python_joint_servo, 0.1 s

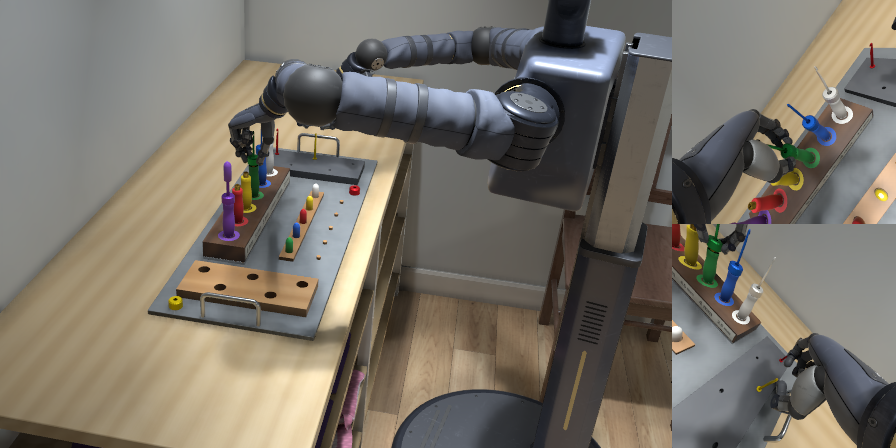R joints 67 52 -73 103 -123 51 -152, 596 -174 103, 11 6 -99, 87 47 12, 13, tips 17 27 106, 18 66 108, 6 44 74, -10 40 66, -21 39 59. L joints 103 31 -111 98 63 -58 67, 611 100 142, 0 5 -100, -98 17 1, 16, tips 15 -31 124, 24 -64 125, 6 -62 125, -10 -41 58, -22 -41 53. Torso joints 681. Base. Camera -101 1437 854, 32 -81 -50, -92 -39 5
right.servo_j([1.168, 0.901, -1.281, 1.804, -2.145, 0.887, -2.659])
right.gripper.move(0.013)
right.move_thumb(0.017, 0.027, 0.106)
right.move_index(0.018, 0.066, 0.108)
right.move_middle(0.006, 0.044, 0.074)
right.move_ring(-0.010, 0.040, 0.066)
right.move_little(-0.021, 0.039, 0.059)
left.servo_j([1.794, 0.547, -1.943, 1.703, 1.102, -1.005, 1.174])
left.gripper.move(0.016)
left.move_thumb(0.015, -0.031, 0.124)
left.move_index(0.024, -0.064, 0.125)
left.move_middle(0.006, -0.062, 0.125)
left.move_ring(-0.010, -0.041, 0.058)
left.move_little(-0.022, -0.041, 0.053)
torso.move(0.681)
base.move(0.000, 0.000, 0.000)

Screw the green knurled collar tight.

right.servo_j([1.169, 0.900, -1.281, 1.804, -2.145, 0.889, -2.659])
right.move_thumb(0.017, 0.026, 0.107)
left.servo_j([1.794, 0.607, -1.955, 1.654, 1.307, -0.775, 0.678])
left.gripper.move(0.001)
left.move_thumb(0.016, -0.045, 0.120)
left.move_index(0.023, -0.055, 0.123)
left.move_middle(0.006, -0.056, 0.123)
left.move_ring(-0.010, -0.042, 0.056)
left.move_little(-0.021, -0.041, 0.051)
